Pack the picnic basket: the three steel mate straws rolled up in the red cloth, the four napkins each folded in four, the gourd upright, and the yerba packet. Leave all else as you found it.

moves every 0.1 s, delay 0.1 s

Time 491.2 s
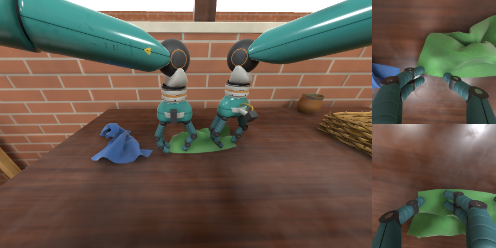C528 R533560333499600500404499472037t500473646i512526647m488526647e587479286 L492560326498600499600502501037t500527646i512474647m488474647e431483289 E500529

hold
hold
R500501500 L500501500
R500503500 L500503500
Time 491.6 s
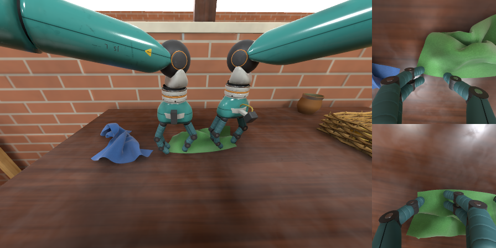C528 R533560333499600500404499472037t500473646i512526647m488526647e587479286 L492560326498600499600502501037t500527646i512474647m488474647e432483289 E500529

R500504500 L500504500
R500504500 L499505500
R500505501 L499505500
R500505501 Lm500500499
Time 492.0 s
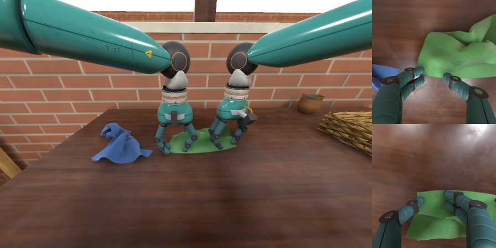C528 R533561333499600500404499472037t500473645i512526647m488526647e587480286 L492561326498600500600502501036t500526645i512474647m488474647e432483289 E500529

R500506500
Lt500502500
Rt500501500
hold
Lt500502501
R500505500t500502500i500499500m500499500 L500504500t500500501i500501500m500501500
R500504500t500507498i500495499m500495499 L501504500t500495499i500504499m500504499
R499503500499500501500t500512497i500492498m500491498 L502504500t500490497i500508498m500508498
